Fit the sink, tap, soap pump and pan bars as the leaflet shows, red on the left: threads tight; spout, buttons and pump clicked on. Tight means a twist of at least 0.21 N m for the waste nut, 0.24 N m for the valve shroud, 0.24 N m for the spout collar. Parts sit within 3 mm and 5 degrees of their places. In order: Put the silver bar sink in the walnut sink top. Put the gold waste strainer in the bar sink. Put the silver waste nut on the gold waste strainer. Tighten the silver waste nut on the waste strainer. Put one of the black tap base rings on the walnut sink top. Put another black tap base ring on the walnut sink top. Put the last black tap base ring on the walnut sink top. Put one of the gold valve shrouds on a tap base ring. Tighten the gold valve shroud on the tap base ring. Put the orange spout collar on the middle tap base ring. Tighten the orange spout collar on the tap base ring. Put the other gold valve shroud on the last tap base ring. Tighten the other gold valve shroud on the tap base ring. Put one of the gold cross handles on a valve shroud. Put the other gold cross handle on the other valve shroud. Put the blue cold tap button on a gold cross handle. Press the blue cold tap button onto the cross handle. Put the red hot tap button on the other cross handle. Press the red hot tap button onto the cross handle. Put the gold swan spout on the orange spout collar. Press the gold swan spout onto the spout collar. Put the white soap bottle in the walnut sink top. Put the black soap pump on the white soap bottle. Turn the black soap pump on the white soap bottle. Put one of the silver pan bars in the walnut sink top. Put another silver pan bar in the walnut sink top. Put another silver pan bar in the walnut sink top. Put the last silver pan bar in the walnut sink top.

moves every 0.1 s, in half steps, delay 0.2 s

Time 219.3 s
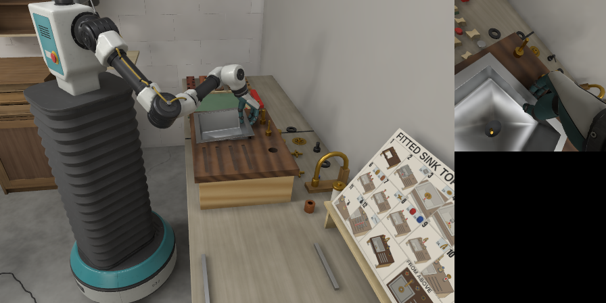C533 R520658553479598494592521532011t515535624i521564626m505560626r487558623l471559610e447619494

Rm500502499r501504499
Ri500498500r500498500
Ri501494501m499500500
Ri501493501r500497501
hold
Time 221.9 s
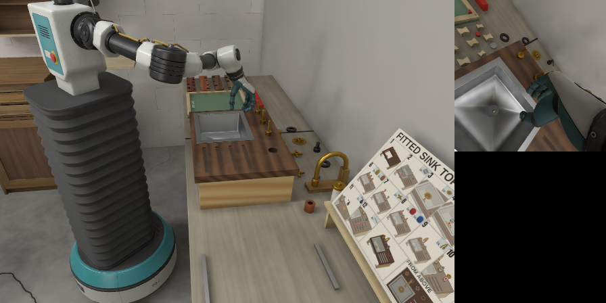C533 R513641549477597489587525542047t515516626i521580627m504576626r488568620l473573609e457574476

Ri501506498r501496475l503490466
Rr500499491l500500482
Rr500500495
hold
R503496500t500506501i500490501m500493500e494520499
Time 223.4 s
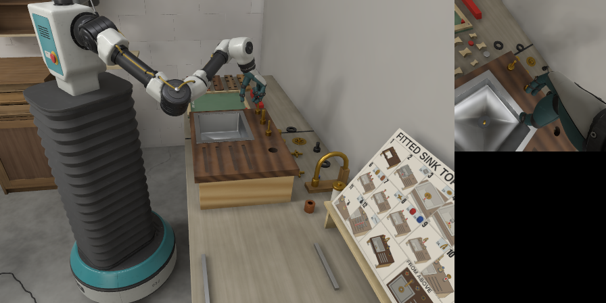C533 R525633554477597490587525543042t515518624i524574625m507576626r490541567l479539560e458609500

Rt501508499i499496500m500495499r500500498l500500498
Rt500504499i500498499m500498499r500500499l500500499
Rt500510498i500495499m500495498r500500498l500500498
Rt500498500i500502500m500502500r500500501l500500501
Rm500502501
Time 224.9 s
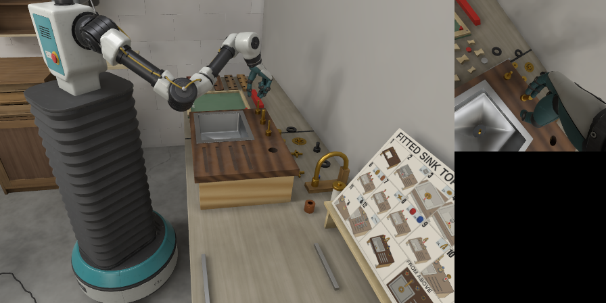C533 R531630561478597489586524545035t515522624i523572625m506572625r490540566l478539560e464611512

B543490558
B543490559
B541491556
B536492550
B529494540
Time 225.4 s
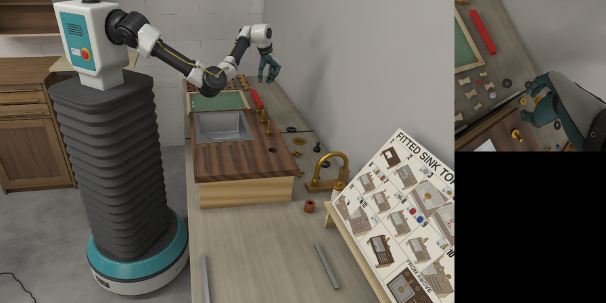C533 R545632609480597484575525561035t515522624i523572625m506572625r490540566l478539560e487611546

B520495527
B510497514
hold
hold
hold
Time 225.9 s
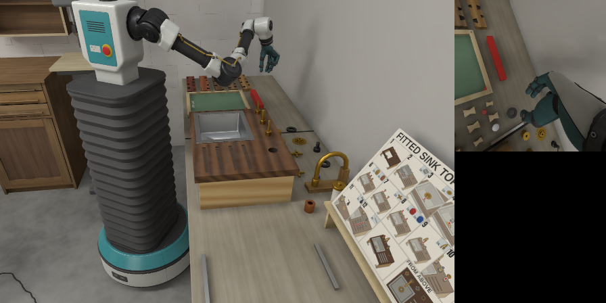C533 R548632641482597481567526570035t515522624i523572625m506572625r490540566l478539560e499611570

hold
hold
hold
hold
hold
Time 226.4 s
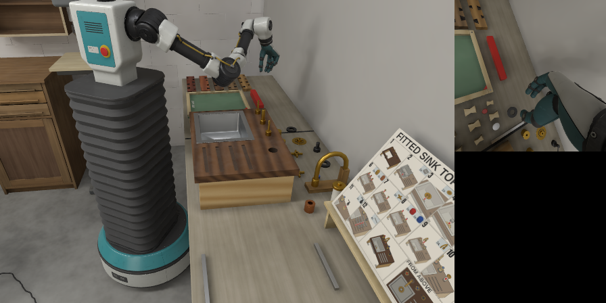C533 R548631640482597482567525570035t515522624i523572625m506572625r490540566l478539560e499611571

hold
R512510486502502499500
R532528473502502496500
R553550455505504494500
R567564442507506492500
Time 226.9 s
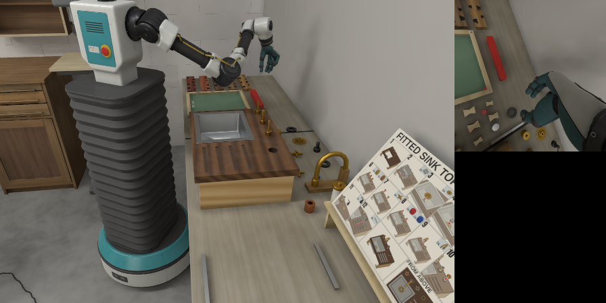C533 R549632640483597482567525570035t515522624i523572625m506572625r490540566l478539560e499611570

R574574429508506491500
R574576422508506491500
R567576417508506491500
R562576413507508490500
R557576409507508490500
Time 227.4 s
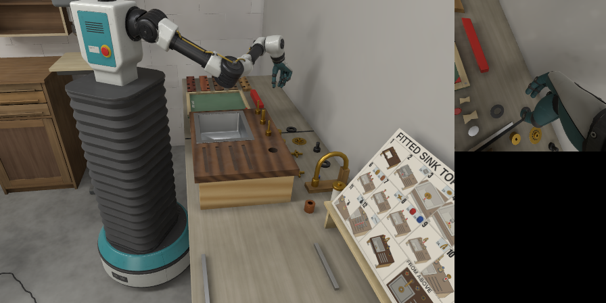C533 R565649625487598488571518568035t515522624i523572625m506572625r490540566l478539560e502605554

R553574407507506490500
R548572401508506491500
R543572397508506491500
R536568398507506490500
R529562405506506491500
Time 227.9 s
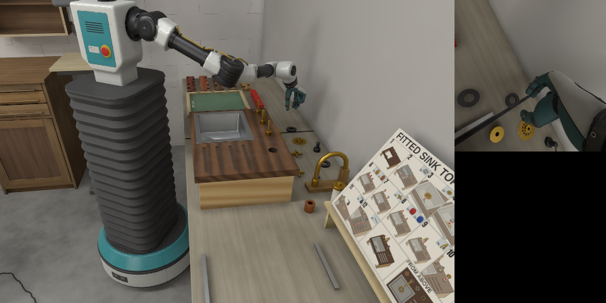C533 R580668603494600495576508565035t515522624i523572625m506572625r490540566l478539560e501601543

R519546426505506494500
R511532449
R503514475500502497500
hold
hold
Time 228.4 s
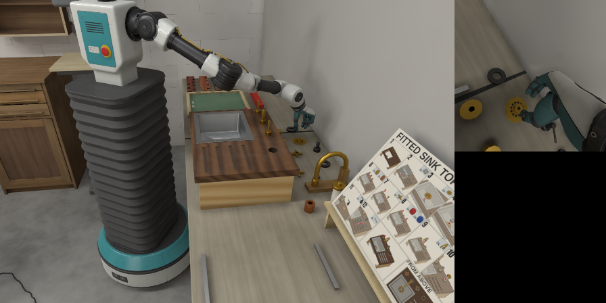C533 R589683582499600500579500561035t515522624i523572625m506572625r490540566l478539560e499604542

hold
hold
hold
R494494502
R494492502
R494492502
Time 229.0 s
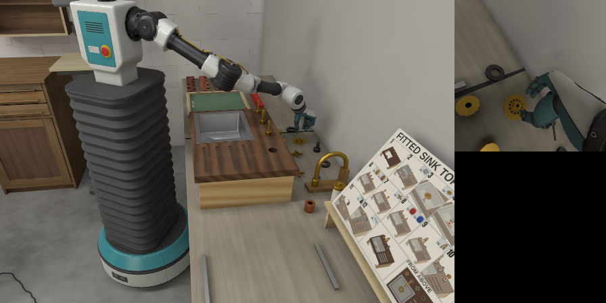C533 R589684581500600500579500561035t515522624i523572625m506572625r490540566l478539560e499604543

hold
hold
hold
R496516501
R496538501
R494550502
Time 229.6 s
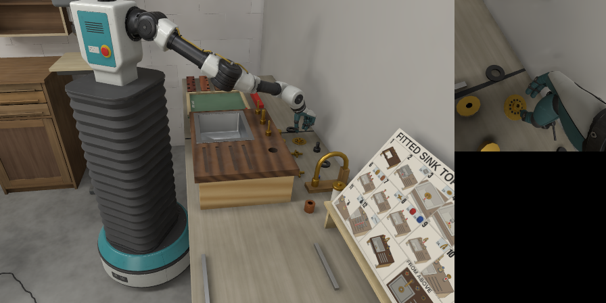C533 R589683582500600500579500561035t515522624i523572625m506572625r490540566l478539560e499604542

R494542502
R494532502
R494524502
R492510503
hold
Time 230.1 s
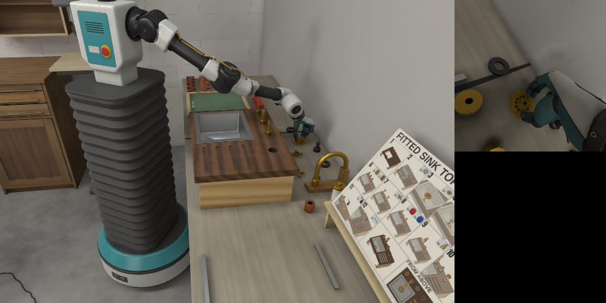C533 R589693581499600500579500561035t515522624i523572625m506572625r490540566l478539560e498611555

hold
hold
hold
hold
Rt500504500i500496500m500495500
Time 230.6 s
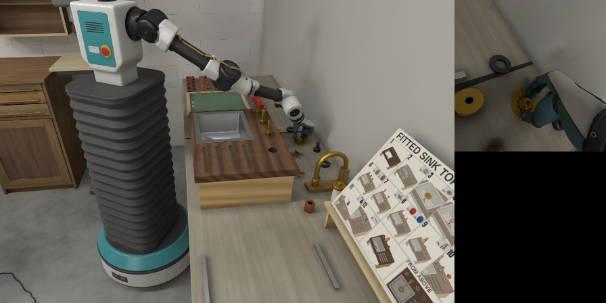C533 R589696582500600500579500561035t515522624i523572625m506572625r490540566l478539560e499611560

hold
Rt500504500i500496500m500495500
Rt500504500i500496500m500495500
Ri500496500m500495500
Rt500503500i500496500m500495500
Rt500504500i500496500m500495500
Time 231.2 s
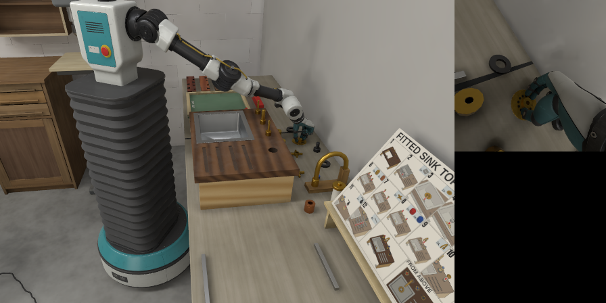C533 R589696582500600500579500561024t515527624i523567625m506565625r490540566l478539560e499611560

Rt500499500i500496500m500499500
Ri500496500
Rt500504499i500499500m500497499
Rt501513497i500498499m499494498r500500498l501500498
Rr500500497
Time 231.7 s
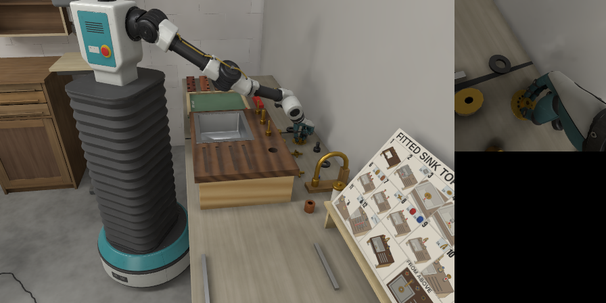C533 R589696582500600500579500561019t515527624i523562625m507562626r490540566l478539560e499611560

Rt501513497i499496498m500494497l501501497
Ri499494498m500493497r500500497
Rt500512497r500500497l501500497
Rl500500498
Rr499500497l500500498
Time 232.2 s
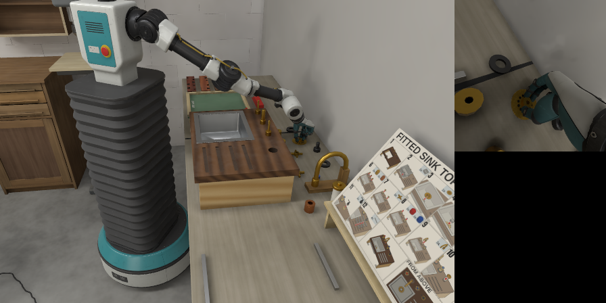C533 R589696582500600500579500561016t516530624i524562625m506561625r491540563l479540557e499611560

hold
Rr500500497l500501498
R493486500
R494472502
R491454514r500501498l500501498
R482442536500502497500
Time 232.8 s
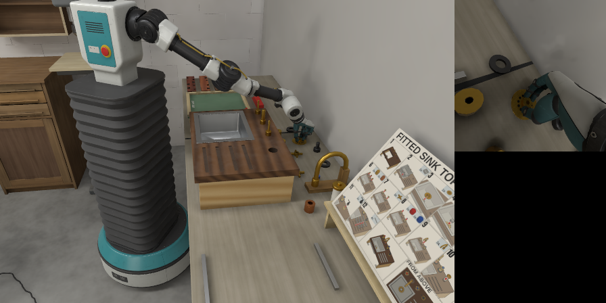C533 R589696582500600500579500561016t516530624i524561625m506561625r490540558l479540553e499611559

R471432562502504499500t500514496m500492497
R462422586502506499500t501516495i499493498m500491496r499502499
R457412603500508500500t501518495m500490496
R451410607500508500500
R448408604502508499500i498492498
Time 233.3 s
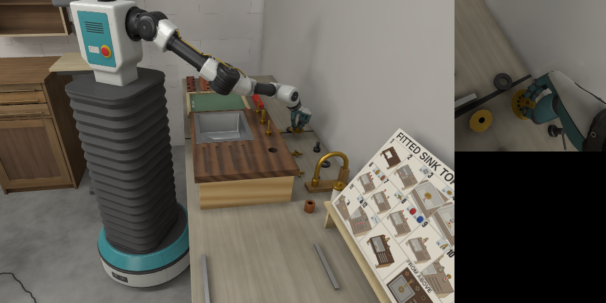C533 R586685590501600500580500560016t515530624i524561625m506561625r490541556l478541551e497608543

R442406599503508500500t501517494
R437408593501508502500
R432404589500508500500
R427406583500508500500
R421406578502508499500
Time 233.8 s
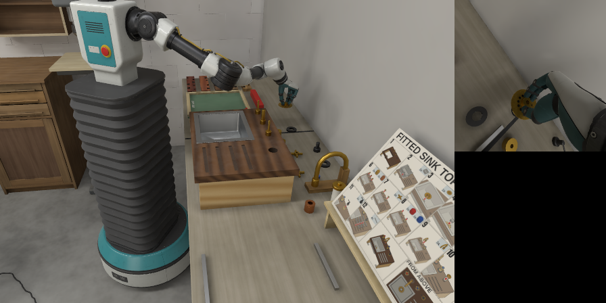C533 R574664615501600500584499555016t516530624i524562625m507561626r490543556l478542551e499603541

R417408573500506500500
R418410567500506500500
R425420557500506500500
R440438543
R458458527
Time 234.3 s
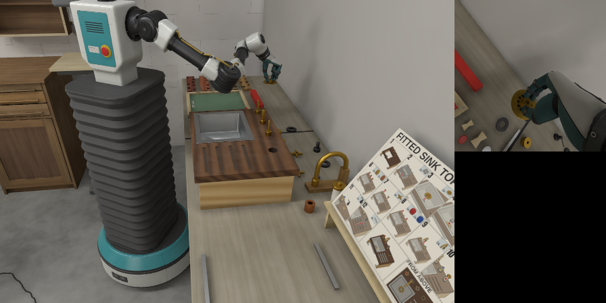C533 R553639635502600500587498548016t516530624i523561625m507561626r490543556l478542551e498611551

R480478513498502501500
R492492503
hold
hold
hold
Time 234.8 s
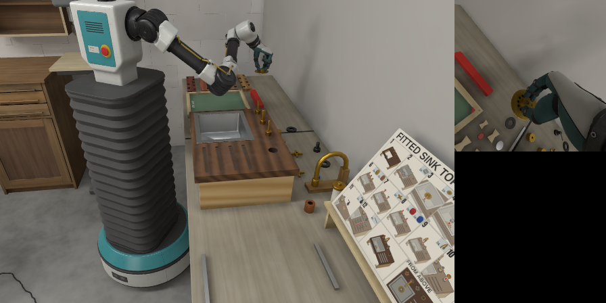C533 R544630642502600500589498546016t516530624i523561625m507561626r490543556l478542551e494618563

hold
R498498501
hold
R500498500
hold
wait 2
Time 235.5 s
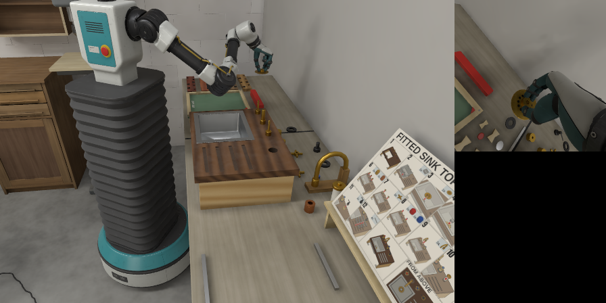C533 R545631642502600500589498546016t516530624i523561625m507561626r490543556l478542551e494618563

B500501498
B501503492
R496496501 B503508482
B505513470
B507517460
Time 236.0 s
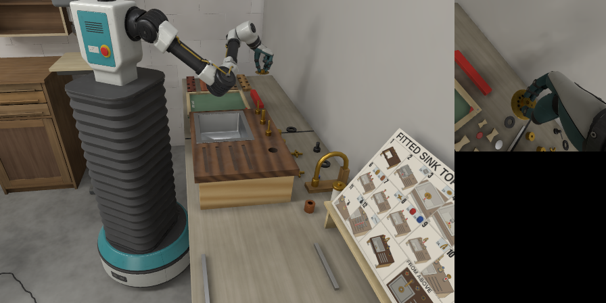C533 R545631639502600500590498545016t516530624i523561625m507561626r490543556l478542551e493618562

B508521451
B510525441
B511527434
B512529429
B513531425
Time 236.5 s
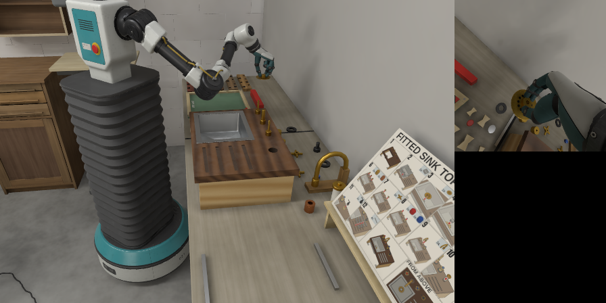C533 R544630619502600500596498528016t516530624i523561625m507561626r490543556l478542551e481618553

B514532422
B514533420
B514533421
B513532421
B513530426
